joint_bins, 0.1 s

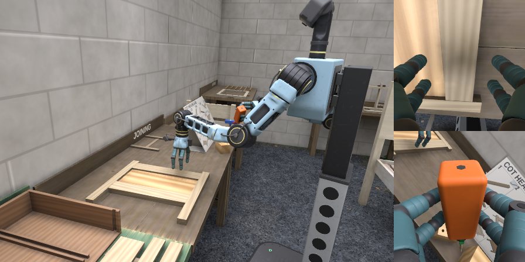R joints -28 22 0 139 53 -49 19, 413 -119 1034, 67 63 -38, 72 -42 56, 34, tips 18 -24 129, 19 27 131, -19 27 131, -19 -23 129. L joints 27 14 -11 73 14 -100 114, 517 287 854, -2 7 -100, 32 -94 -7, 79, tips 19 47 131, 19 -48 131, -19 -47 131, -19 47 131. Torso joints 796. Base. Camera -151 1181 1376, 52 -80 -31, -83 -56 4

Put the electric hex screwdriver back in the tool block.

135 121 135 123 126 126 141 44 128 128 128 128 128 128 128 128 128 128 128 128 128 128 128 128 128 128 128 179 128 128 128 128 128 128 128 128 128 128 128 128 128 128 128 128
